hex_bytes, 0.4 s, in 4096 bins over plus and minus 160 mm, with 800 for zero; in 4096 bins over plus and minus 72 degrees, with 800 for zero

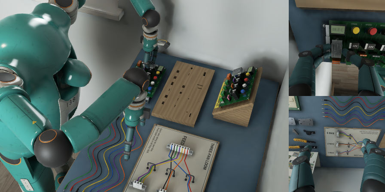R 19 1094 993, 0 100 0, 24 0 97, 126, tips 0 -75 146, 12 74 147, -12 74 147. L 85 1300 1624, 3 100 6, -33 7 -94, 26, tips 0 21 144, 12 -22 146, -12 -22 146. Base. Camera 1357, 3 68 73, 100 -5 0

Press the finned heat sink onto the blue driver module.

8008008008008008000008008008008008008008008008008007F6777800800800AE880089281280078980880078F80E800800800
